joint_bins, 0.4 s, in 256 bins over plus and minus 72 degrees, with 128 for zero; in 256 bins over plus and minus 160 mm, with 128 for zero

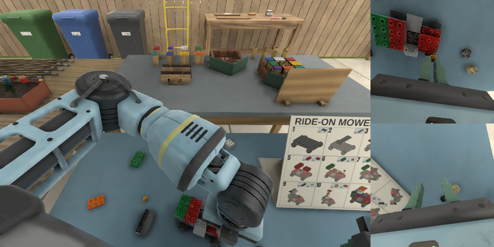R joints 122 68 -105 136 82 -81 -20, 359 -281 862, 0 -1 -100, -100 3 0, 41. L joints 117 8 -103 115 83 -78 106, 336 -23 833, 0 0 -100, -3 -100 0, 8. Torso joints 390. Base. Head 20 43. Camera 198 28 1298, 69 25 -68, 34 -94 0

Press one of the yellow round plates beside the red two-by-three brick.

128 128 128 128 128 128 128 95 128 128 128 128 127 128 129 0 128 128 128 128 128 128
